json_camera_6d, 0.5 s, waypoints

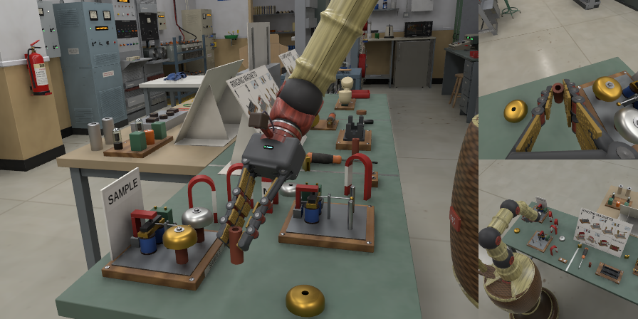R -2 118 653, -41 82 -39, -82 -14 55, 19. Base. Camera 400, -5 -95 -31
{"arm": {"position": [-0.002, 0.118, 0.653], "rotation": [-0.396, -0.547, -0.737, -0.823, -0.144, 0.549], "gripper": 0.019}, "base": [0.000, 0.000, 0.000]}

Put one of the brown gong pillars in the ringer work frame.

{"arm": {"position": [0.132, 0.042, 0.758], "rotation": [-0.467, -0.562, -0.683, -0.746, -0.164, 0.645], "gripper": 0.000}, "base": [0.000, 0.000, 0.000]}
